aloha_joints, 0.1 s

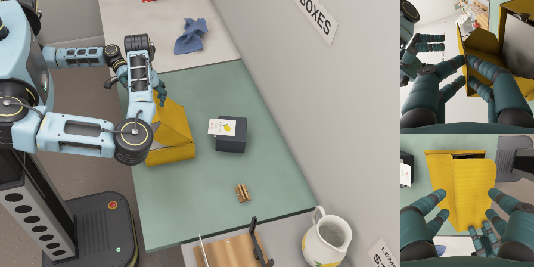R joints 72 20 -76 106 74 -102 -96, 399 -11 256, 3 -1 -100, -100 2 -3, 60, tips 18 -38 131, 19 38 131, -19 38 131, -19 -38 131. L joints -20 23 -4 114 104 -60 -103, 376 78 210, 30 -95 -9, 24 17 -96, 0, tips 19 4 130, 19 -9 130, -19 -8 130, -19 6 130. Torso joints 833. Base. Camera 349 -856 1107, 16 61 -78, 97 -26 0
[-0.354, 0.402, -0.065, 1.989, 1.807, -1.052, -1.791, 0.00, 0.019, 0.004, 0.130, 0.019, -0.009, 0.130, -0.019, -0.008, 0.130, -0.019, 0.006, 0.130, 1.254, 0.347, -1.333, 1.849, 1.284, -1.775, -1.684, 0.54, 0.018, -0.038, 0.131, 0.019, 0.038, 0.131, -0.019, 0.038, 0.131, -0.019, -0.038, 0.131, 0.833, 0.000, 0.000, 0.000]

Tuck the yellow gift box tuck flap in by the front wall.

[-0.351, 0.405, -0.065, 1.989, 1.804, -1.050, -1.783, 0.00, 0.019, -0.006, 0.125, 0.019, 0.009, 0.121, -0.019, 0.009, 0.122, -0.019, -0.012, 0.120, 1.255, 0.334, -1.333, 1.834, 1.286, -1.775, -1.685, 0.54, 0.018, -0.038, 0.131, 0.019, 0.038, 0.131, -0.019, 0.038, 0.131, -0.019, -0.038, 0.131, 0.833, 0.000, 0.000, 0.000]
